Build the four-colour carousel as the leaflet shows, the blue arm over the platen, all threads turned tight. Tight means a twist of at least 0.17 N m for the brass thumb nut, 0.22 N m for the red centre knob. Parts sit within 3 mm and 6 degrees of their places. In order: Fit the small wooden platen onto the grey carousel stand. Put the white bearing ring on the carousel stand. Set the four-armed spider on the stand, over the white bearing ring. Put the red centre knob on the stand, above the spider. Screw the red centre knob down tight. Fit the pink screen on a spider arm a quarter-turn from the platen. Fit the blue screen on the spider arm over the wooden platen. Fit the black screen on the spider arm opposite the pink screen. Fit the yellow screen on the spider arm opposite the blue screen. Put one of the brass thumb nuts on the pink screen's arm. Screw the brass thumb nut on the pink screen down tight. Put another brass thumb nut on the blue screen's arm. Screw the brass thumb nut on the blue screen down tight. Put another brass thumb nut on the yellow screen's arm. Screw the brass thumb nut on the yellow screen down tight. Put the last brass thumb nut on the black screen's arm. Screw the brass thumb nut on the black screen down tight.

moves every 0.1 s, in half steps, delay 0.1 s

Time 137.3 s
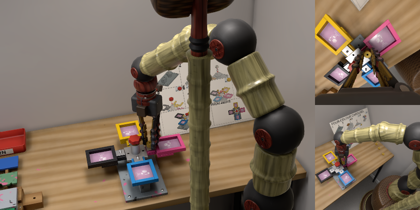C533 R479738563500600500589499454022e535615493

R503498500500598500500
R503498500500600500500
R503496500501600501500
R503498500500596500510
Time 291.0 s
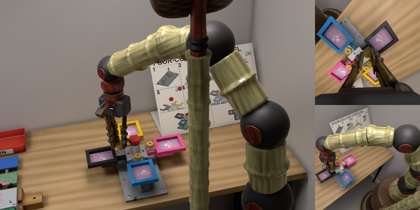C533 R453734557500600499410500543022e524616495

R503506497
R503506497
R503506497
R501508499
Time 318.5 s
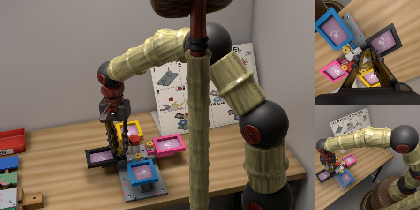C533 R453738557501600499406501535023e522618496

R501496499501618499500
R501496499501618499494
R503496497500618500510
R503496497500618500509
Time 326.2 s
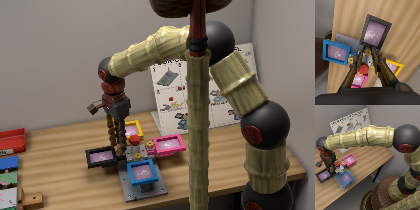C533 R454732557500600499442500582032e525616494

R551408468514452508540
R558410467517446508540
R559414466517442506540
R559420466518440504540
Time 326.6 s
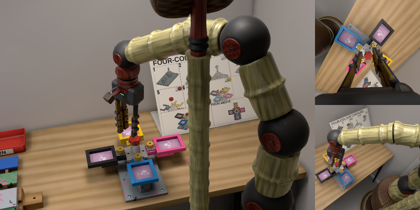C533 R464713551492599509419488557037e543608478

R561428464521440504540
R562436463524440501540
R562446463524442498540
R555464467521448498540
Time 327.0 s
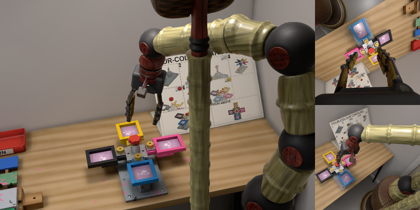C533 R477698543481596519403479512071e564606459

R545480474518458498540
R531496483514472497540
R517504491508484497534
R508504494
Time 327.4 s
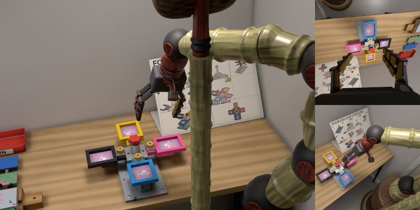C533 R487693538475593526405480478107e576609446

R504498499500498500500
hold
hold
hold
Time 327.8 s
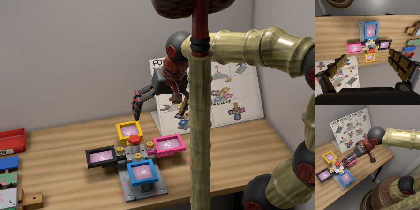C533 R488694538474593526405481474132e577609445

hold
hold
hold
hold
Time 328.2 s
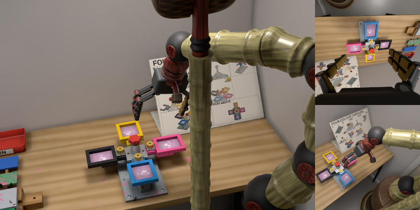C533 R488694538474593526405481474132e577609445

hold
hold
hold
hold
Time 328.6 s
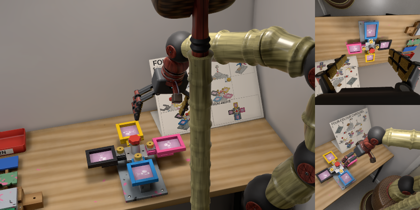C533 R488694538474593526405481474132e577609445

done
